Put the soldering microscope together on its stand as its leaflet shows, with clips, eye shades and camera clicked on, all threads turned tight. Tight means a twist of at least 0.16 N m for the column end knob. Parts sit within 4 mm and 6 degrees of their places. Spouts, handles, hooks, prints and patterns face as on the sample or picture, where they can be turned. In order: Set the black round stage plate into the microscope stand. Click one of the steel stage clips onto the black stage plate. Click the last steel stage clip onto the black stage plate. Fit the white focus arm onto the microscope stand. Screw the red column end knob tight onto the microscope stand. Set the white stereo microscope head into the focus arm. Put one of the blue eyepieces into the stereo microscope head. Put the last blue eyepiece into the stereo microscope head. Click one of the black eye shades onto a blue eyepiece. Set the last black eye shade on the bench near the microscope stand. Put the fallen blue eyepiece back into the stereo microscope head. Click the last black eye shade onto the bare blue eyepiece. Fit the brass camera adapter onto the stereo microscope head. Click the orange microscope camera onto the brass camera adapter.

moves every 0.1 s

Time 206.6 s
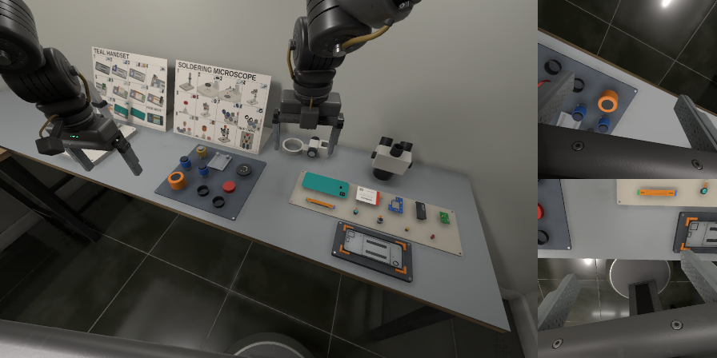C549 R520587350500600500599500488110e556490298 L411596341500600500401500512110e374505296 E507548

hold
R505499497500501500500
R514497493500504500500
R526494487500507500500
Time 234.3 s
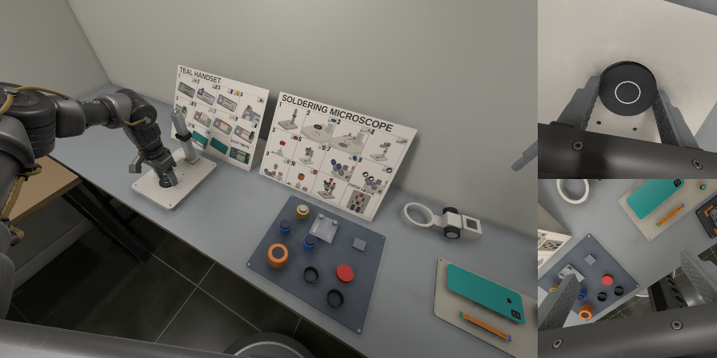C549 R613569305500600500555500416110e639497249 L410653383500600500413500550058e395555330 E507548

hold
L500501499
L500499499
L500498499
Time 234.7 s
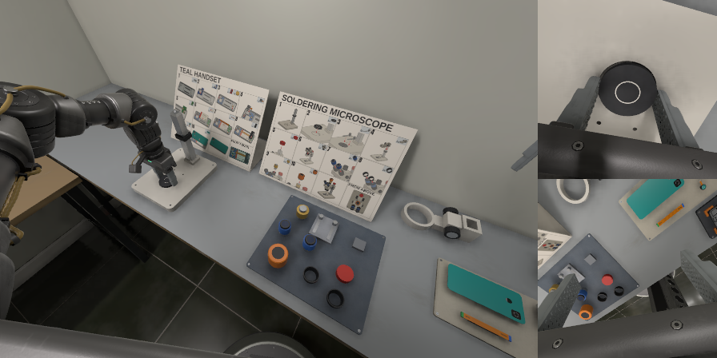C549 R613569305500600500555500416110e639497249 L410653383499600500413499550058e395555330 E507548

L499497500
L499499500
L500502500
L500504500
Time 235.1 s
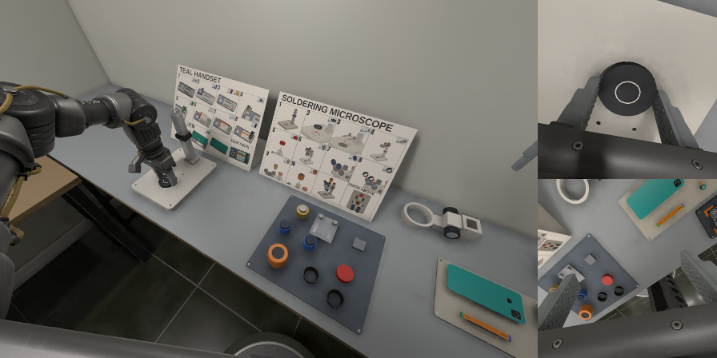C549 R613569305500600500555500416110e639497249 L410653383499600500413499550058e395555330 E507548

L500504500
hold
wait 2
L500501500
L499499500
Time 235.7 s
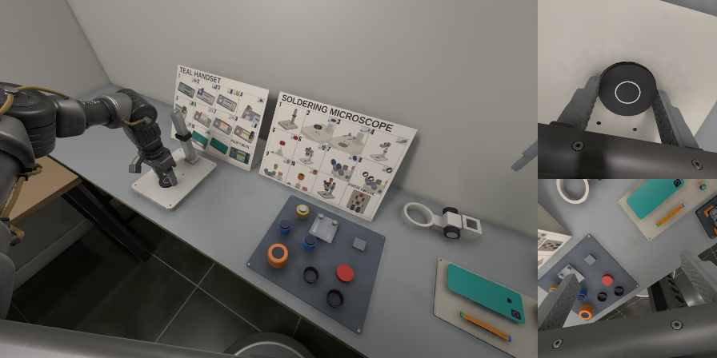C549 R613569305500600500555500416110e639497249 L410653383499600500413499550058e395555330 E507548

L499498500
L498497500
L499499500
L499502500
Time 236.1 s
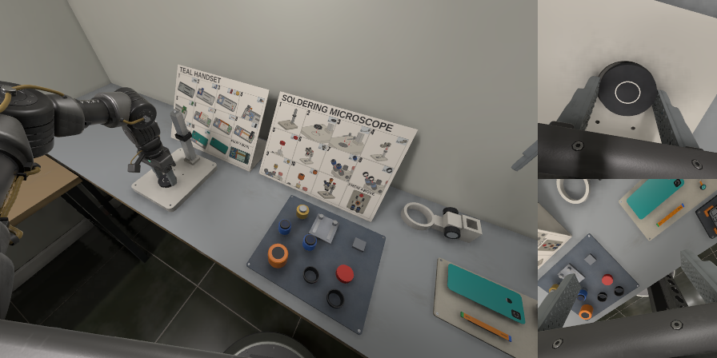C549 R613569305500600500555500416110e639497249 L410652383499600500413499550058e395555330 E507548

L500504500
L500505500
hold
hold
L500505500
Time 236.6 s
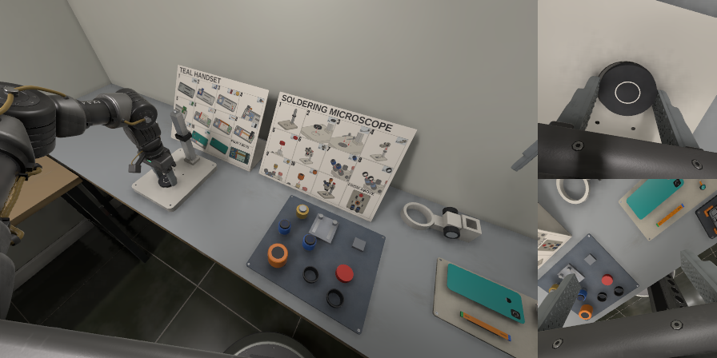C549 R612569305500600500555500416110e639497250 L410653384498600501413498550058e395555331 E507548

hold
hold
L500502500
L500499500
L500498500
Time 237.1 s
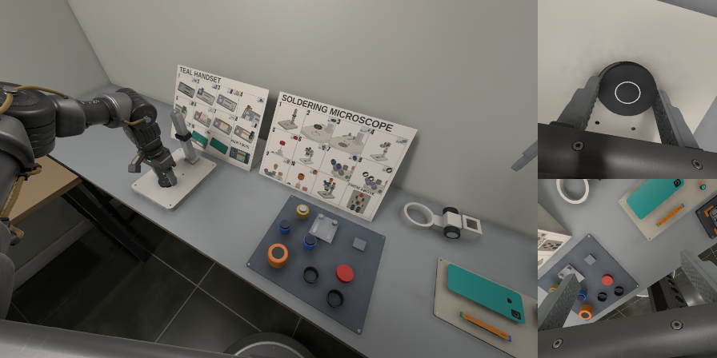C549 R613569305500600500555500416110e639497249 L410653383499600500413499550058e395555330 E507548

L501497499
L501499499
L501501499
L500504500
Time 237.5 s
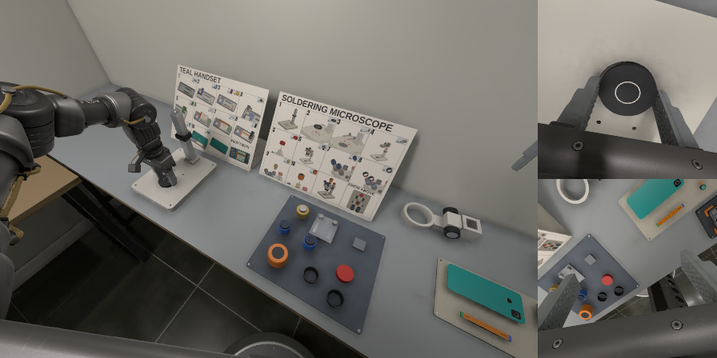C549 R613569305500600500555500416110e639497249 L410653383499600500413499550058e395555330 E507548

L500505500
hold
hold
L500500500
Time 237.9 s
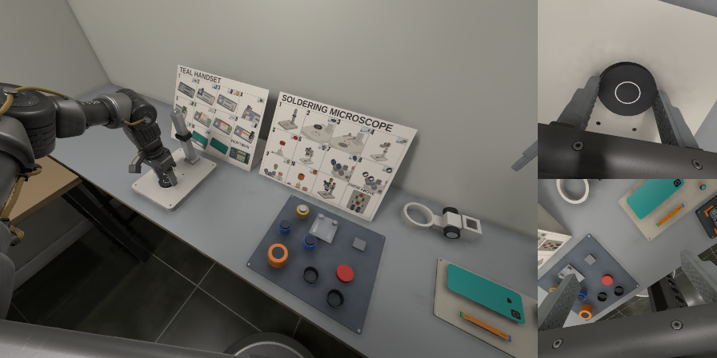C549 R613569305500600500555500416110e639497249 L410653383499600500413499550058e395556330 E507548

L500499500
L499498500
L499497499
L499499499
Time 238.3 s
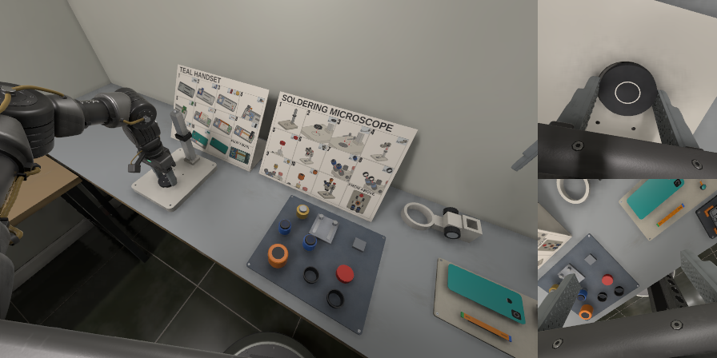C549 R613569305500600500555500416110e639497249 L410652383499600500413499550058e395555330 E507548

L500502500
L500504500
L500504500
L499504500
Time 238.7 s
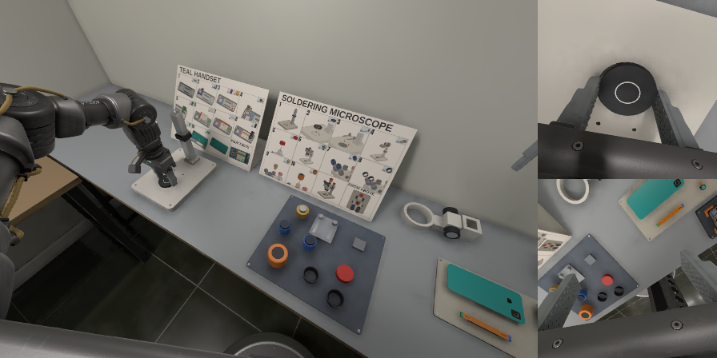C549 R613569305500600500555500416110e639497249 L410653383499600500413499550058e395556330 E507548

hold
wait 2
L499501500
L499499500
L499498499
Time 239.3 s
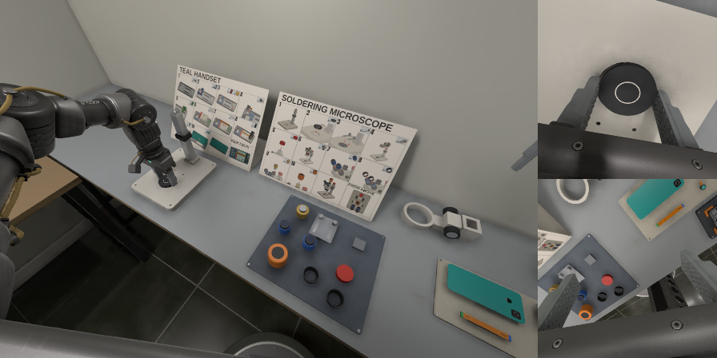C549 R613569305500600500555500416110e639497249 L410653383499600500413499550058e395555330 E507548

L498497499
L499499499
L500502499
L500504500
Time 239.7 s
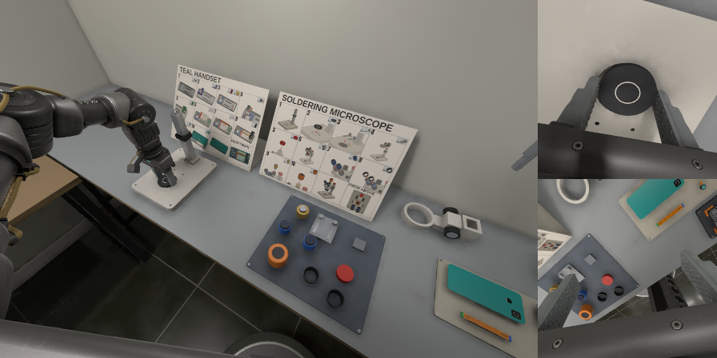C549 R613569305500600500555500416110e639497249 L409653383499600500413499550058e395555330 E507548

L500504500
L500504500
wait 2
L500502500
L500500500
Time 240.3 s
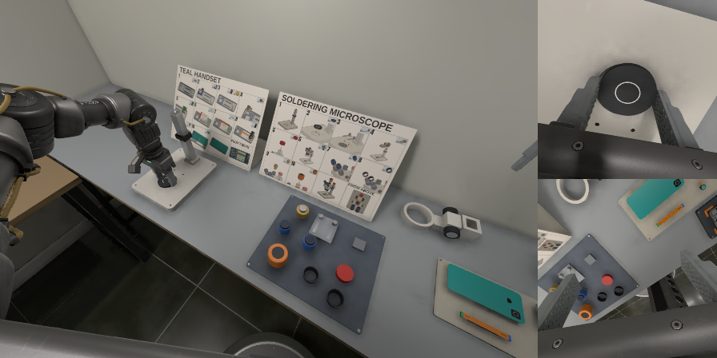C549 R613569305500600500555500416110e639497249 L409653383498600500413498550058e395555330 E507548

L502499500
L503498501
L503499500
L501500500
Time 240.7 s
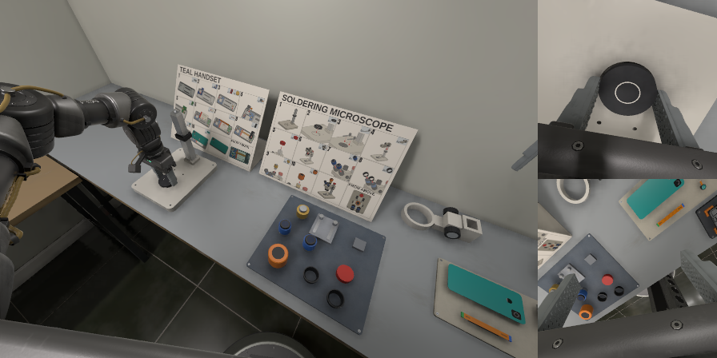C549 R613569305500600500555500416110e639497249 L410652383499600500413499550058e395555330 E507548

L500502500
hold
L500502500
hold
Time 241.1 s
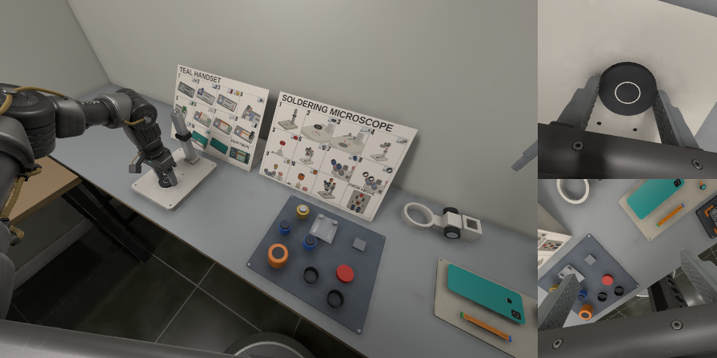C549 R613569305500600500555500416110e639497249 L410653383499600500413499550058e395556330 E507548

hold
L500501499500500500511
hold
hold
hold
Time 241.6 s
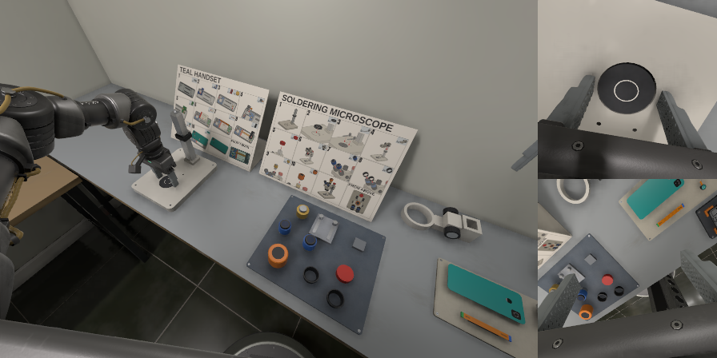C549 R613569305500600500555500416110e639497249 L410653383500600500413500550069e395556330 E507548

hold
hold
L502490500500501500500
L506480498501502499496e495483497
Re500500500 L519470496501503498500
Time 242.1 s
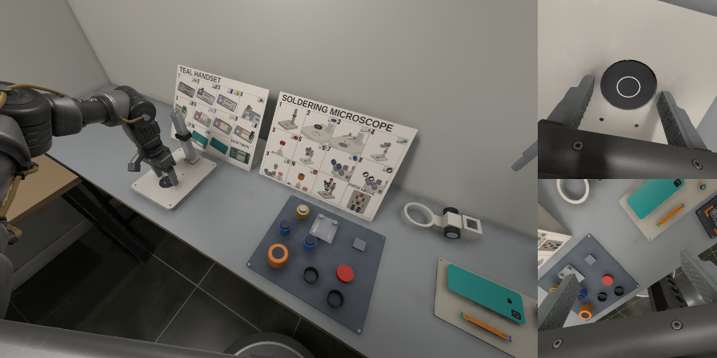C549 R613569305500600500555500416110e640497249 L411651383500600500414500551069e394554329 E507549

L533468490502504498500e497478497
L547472487502506497496e501482499
L553473486502507497500e503480500
L556480484502507496496
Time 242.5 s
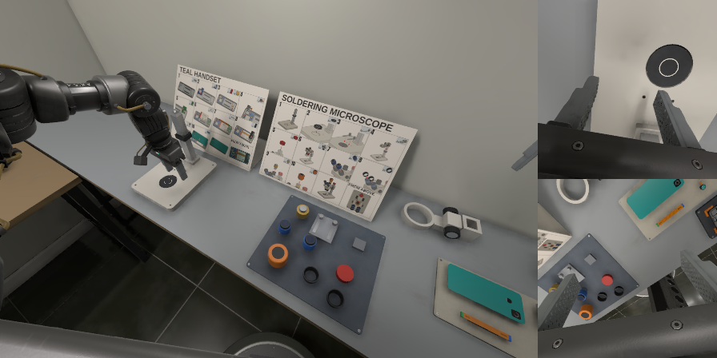C549 R613569305500600500555500416110e639497249 L426639379504600503417501556061e393546329 E507548

L557483484502506496500
L558485484502506496496
L558486484502506496500
L559488484502507496496e523493509
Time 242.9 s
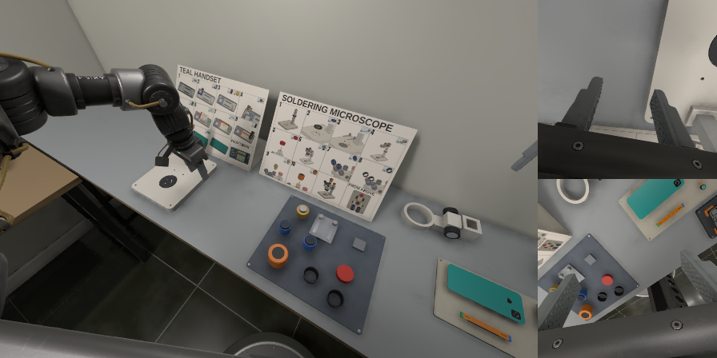C549 R613569305500600500555500416110e639497249 L448633373508599506422503563053e399543331 E507548

L559490483503507496500e525493509
L559491484503507497496
L559492483503506497500
L560493483502506497496
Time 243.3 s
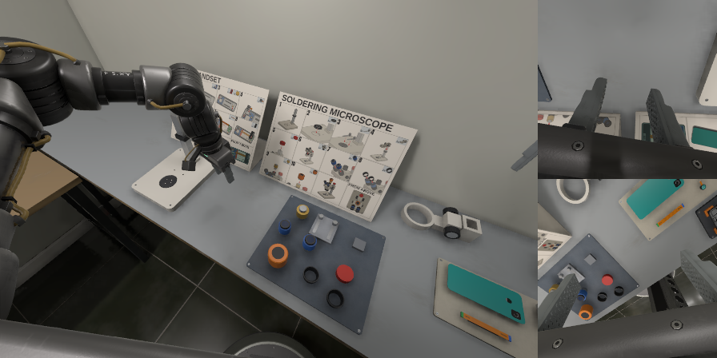C549 R613569305500600500555500416110e639497249 L470629366513599509428503570045e409541335 E507548

L559494484503506496500
L559496484503507496496e539499508
L559497483503507496500e540497506
L559499483503506497496
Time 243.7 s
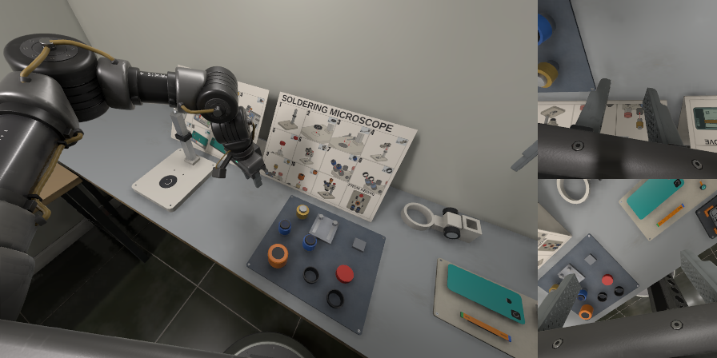C549 R613569305500600500555500416110e639497249 L493628360518598511435504576037e424541338 E507548

L559501483503506497500
L559502484504506497497
L559505483504506497500
L559509484504506497500
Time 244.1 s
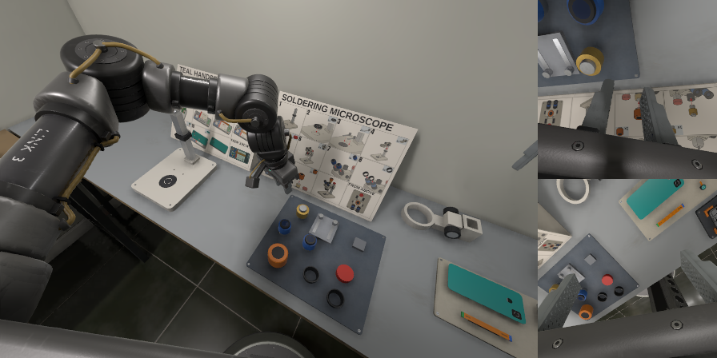C549 R613568305500600500555500416110e639497249 L512628355522597513440503580030e441543339 E507548

L557513484504506496500e547511496
L554518485504506497500
L547523487504506497500
L537527490503505498500
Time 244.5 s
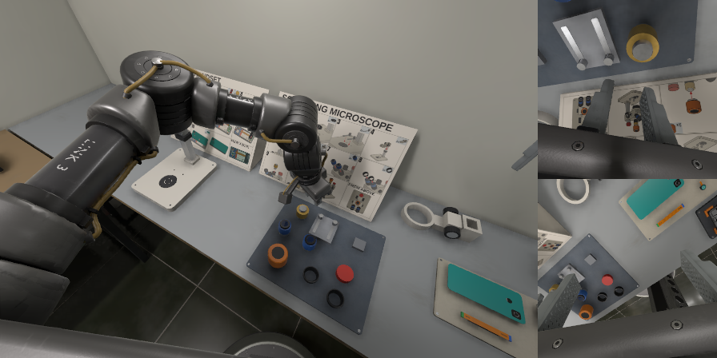C549 R612569305500600500555500416110e639497249 L535635348527595516447500585030e459548337 E507548

L525528493502503498500
L514526496
L507521498
L502513499
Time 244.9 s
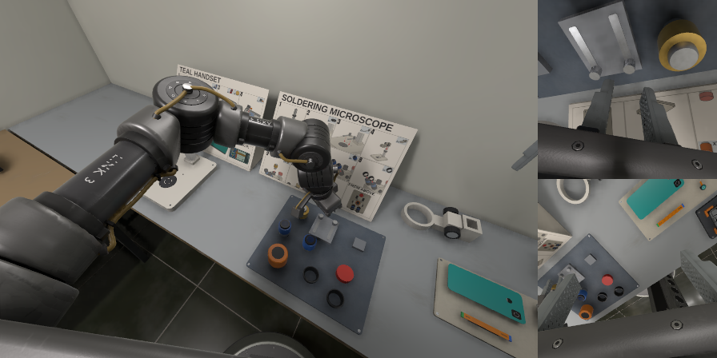C549 R613569305500600500555500416110e639497249 L543645346529594517450500586030e466556335 E507548

hold
hold
hold
L498507499500501500500
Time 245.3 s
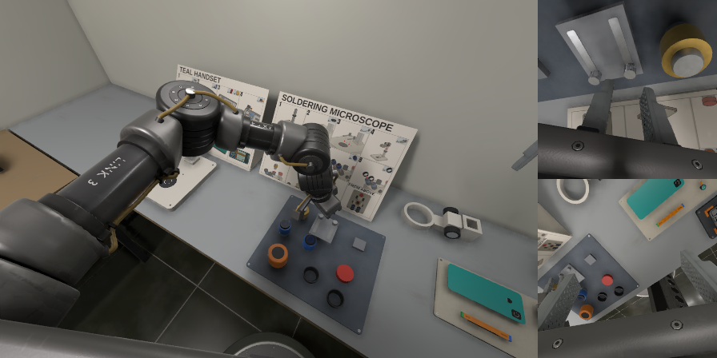C549 R613569305500600500555500416110e639497249 L543646346529594517450500586030e466557335 E507548

L497515498
L496519498e497512500
L498516499500500499500e498508500
L499510500
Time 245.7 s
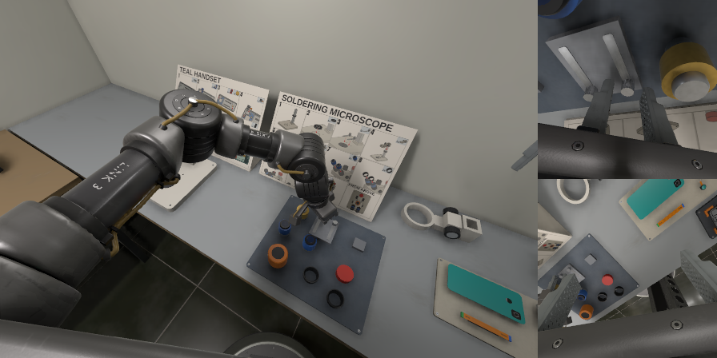C549 R613569305500600500555500416110e639497249 L542652346530594517450500587030e465561335 E507548

hold
hold
L500500500500500500470
hold
hold
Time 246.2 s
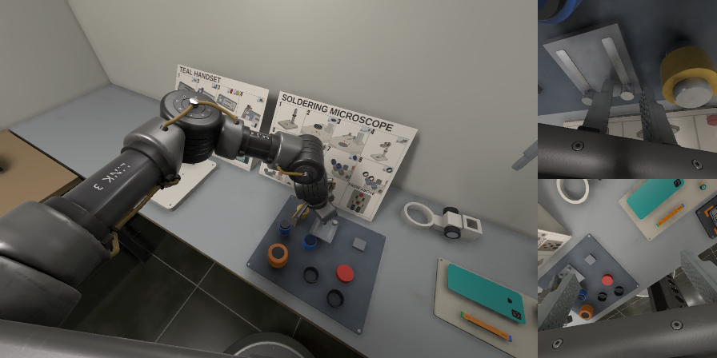C549 R613569305500600500555500416110e639497249 L542653346530594517450500587029e465561335 E507548

hold
hold
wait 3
L500488500
L499475500
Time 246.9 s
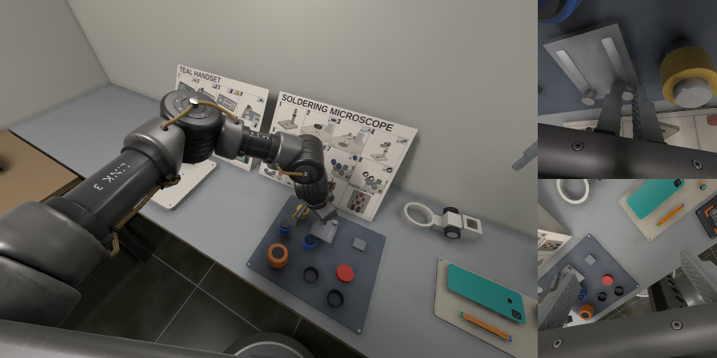C549 R613569305500600500555500416110e639497249 L542652345530594517450500587012e465561335 E507548

L497458501
L494450500
L490443500e488457502
L485442500
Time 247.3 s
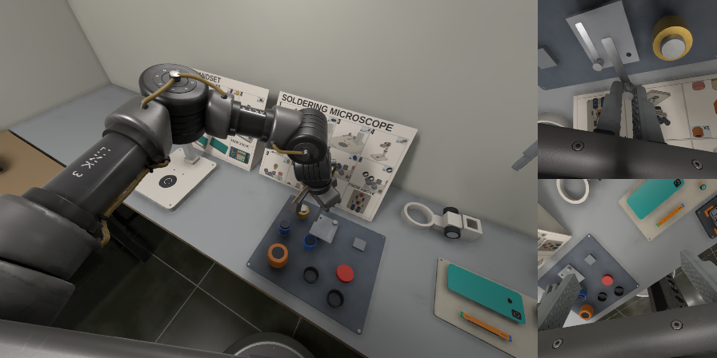C549 R613569305500600500555500416110e639497249 L541637346530594517450500587012e462549336 E507548

L477443500
L471447500
L463453501
L456459502
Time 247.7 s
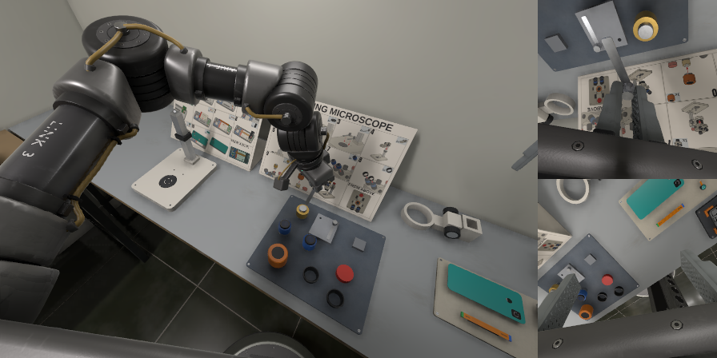C549 R613569305500600500555500416110e639497249 L530614346530594517450500587012e450535337 E507548

L449466504e448474498
L445473505e443479496
L441482507e442486494
L440489508e440494492
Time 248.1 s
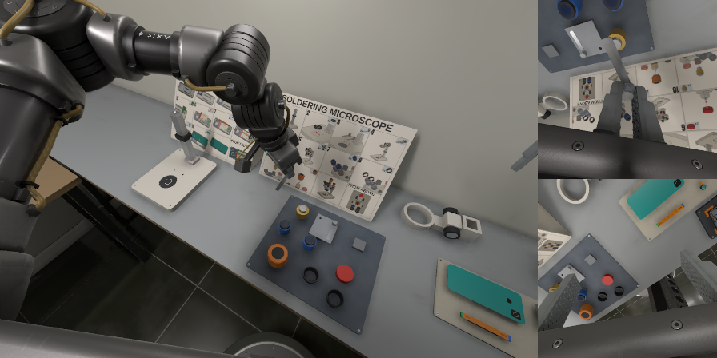C549 R613569305500600500555500416110e639497249 L510604348530594517450500587012e429527336 E507548

L440494511
L440499513
L441504515
L441508517
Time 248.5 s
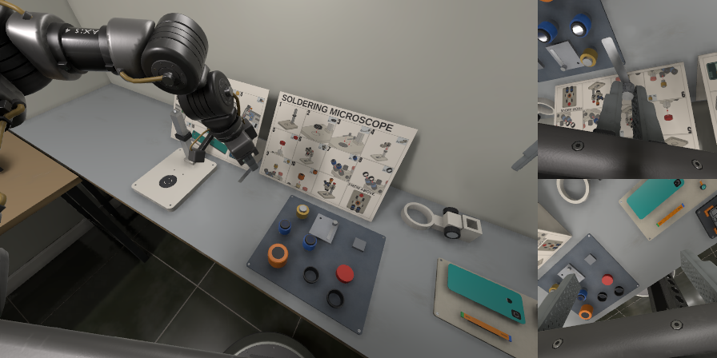C549 R613569305500600500555500416110e639497249 L491602351530594517451500587012e407528331 E507548

L442511519e451511483
L444513521e456511482
L446515523
L447518524
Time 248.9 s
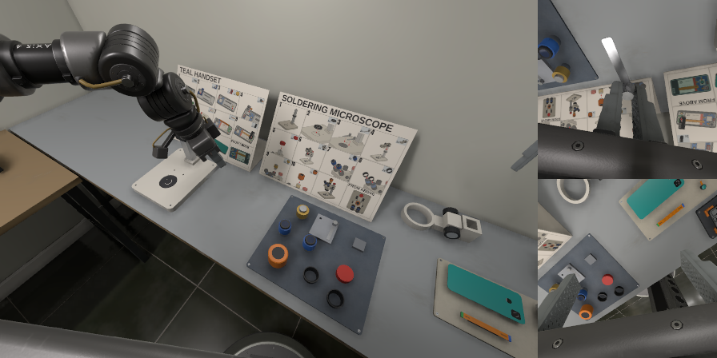C549 R613569305500600500555500416110e639497249 L466607360530594517451500587012e390533325 E507548

L448520526
L449522528
L451523530
L452524530e488512493
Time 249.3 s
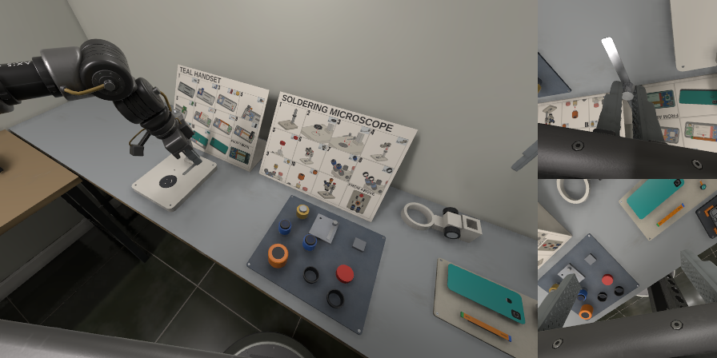C549 R613569305500600500555500416110e639497249 L447615370530594516451501587012e380540320 E507548

L455525531e492512496
L455527532e496513499
L457529532e501515503
L458530533e505515506
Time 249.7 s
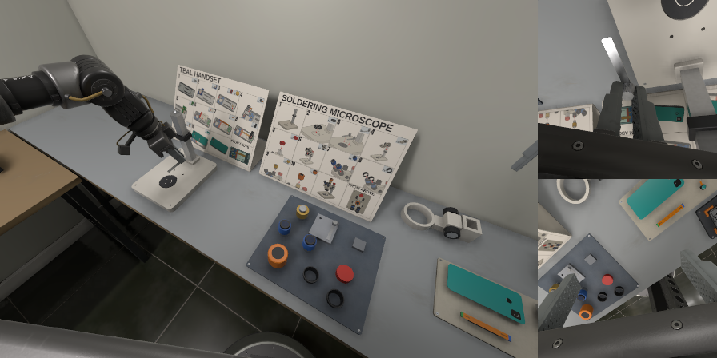C549 R613569305500600500555500416110e639497249 L430625382531594516451501587012e378545319 E507548

L462531531501500501500e512515510
L466531529
L472529525
L478528520
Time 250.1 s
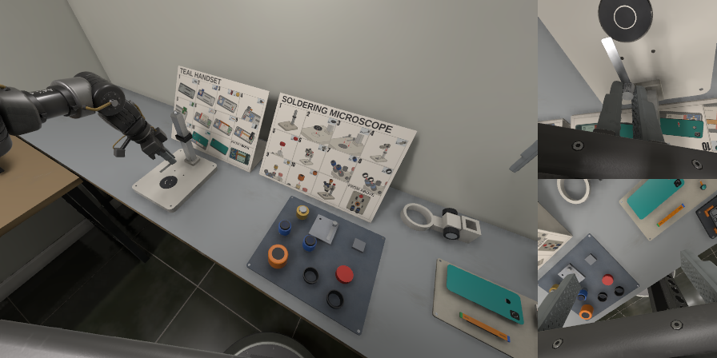C549 R613570305500600500555500416110e640498249 L417638393530594517451500587012e383552323 E507548

L486524514
L492520508
L496512503
hold
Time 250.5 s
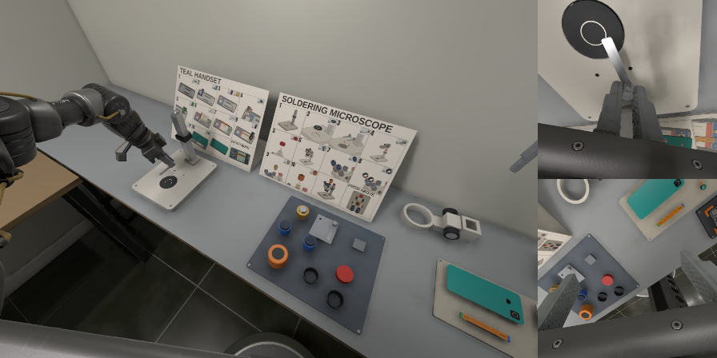C549 R613570305500600500555500416110e640498249 L413645397530594517451500587012e387557326 E507548

hold
hold
hold
L501505501
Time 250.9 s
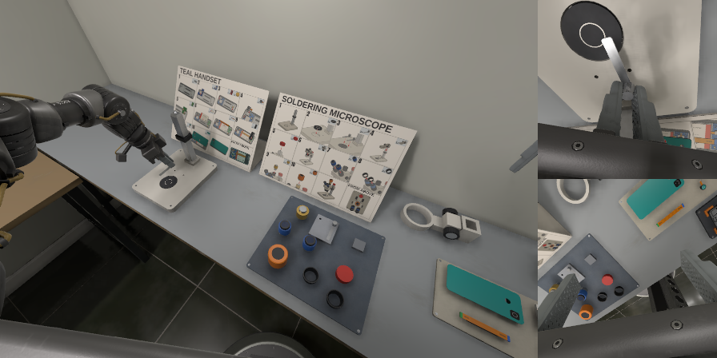C549 R613570305500600500555500416110e640498249 L412646397530594517451500587012e387557326 E507548

L501511501
L502514500
L501511500500499499500
L501509500
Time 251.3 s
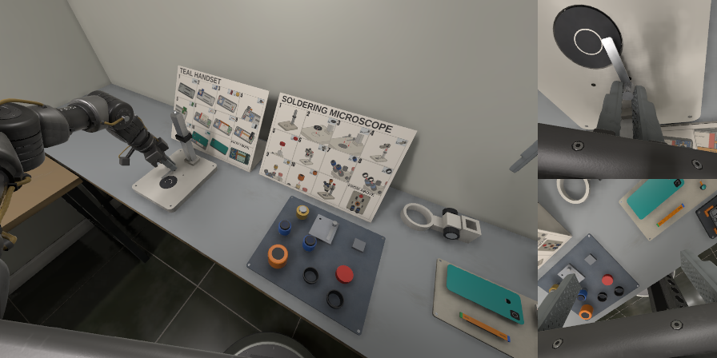C549 R613570305500600500555500416110e640498249 L413650397530594517450500587012e388560326 E507548

L500507500
L501504500
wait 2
L500500500
hold
L500501500
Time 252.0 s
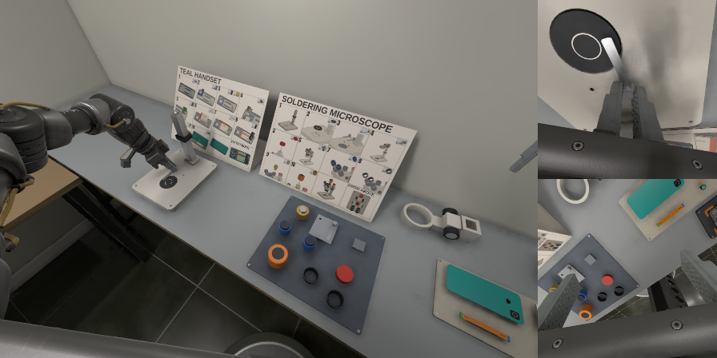C549 R613570305500600500555500416110e640498249 L413652397530594517450500587012e389562326 E507548

L500503500
L500505500
L500506500
L500507500
